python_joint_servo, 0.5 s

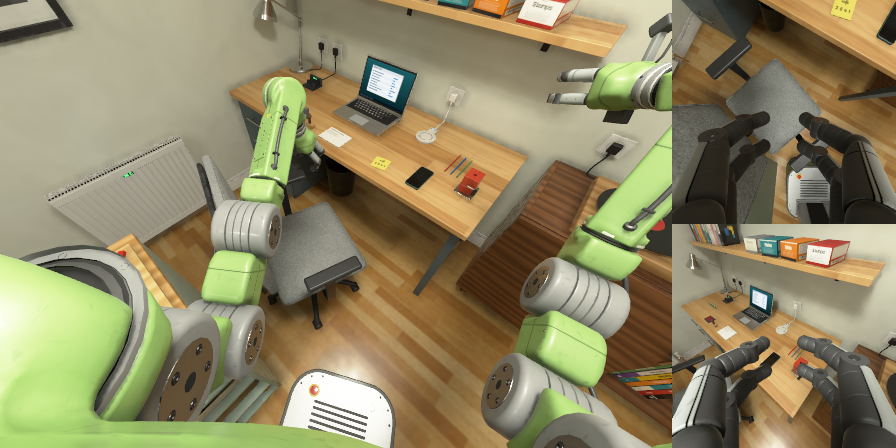R joints 20 32 51 65 64 -108 108, 729 -304 450, 87 20 -45, 22 -97 0, 30, tips 18 -23 147, 18 23 147, -18 23 147, -18 -23 147. L joints 8 22 71 17 40 -114 120, 684 268 176, 31 0 -95, -1 -100 0, 32, tips 19 24 147, 18 -24 147, -18 -24 147, -18 24 146. Torso joints 729. Base. Head 15 54. Camera 108 19 706, 57 15 -81, 26 -97 0
right.servo_j([0.352, 0.558, 0.887, 1.141, 1.114, -1.891, 1.883])
right.gripper.move(0.030)
right.move_thumb(0.018, -0.023, 0.147)
right.move_index(0.018, 0.023, 0.147)
right.move_middle(-0.018, 0.023, 0.147)
right.move_ring(-0.018, -0.023, 0.147)
left.servo_j([0.135, 0.381, 1.246, 0.305, 0.697, -1.983, 2.090])
left.gripper.move(0.032)
left.move_thumb(0.019, 0.024, 0.147)
left.move_index(0.018, -0.024, 0.147)
left.move_middle(-0.018, -0.024, 0.147)
left.move_ring(-0.018, 0.024, 0.146)
torso.move(0.729)
base.move(0.000, 0.000, 0.000)
head.move(0.260, 0.942)

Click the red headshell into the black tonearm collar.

right.servo_j([0.351, 0.558, 0.887, 1.141, 1.112, -1.891, 1.883])
right.move_index(0.018, 0.023, 0.146)
right.move_middle(-0.018, 0.023, 0.146)
left.servo_j([0.176, 0.484, 1.139, 0.328, 0.649, -1.997, 1.766])
left.move_ring(-0.018, 0.023, 0.146)
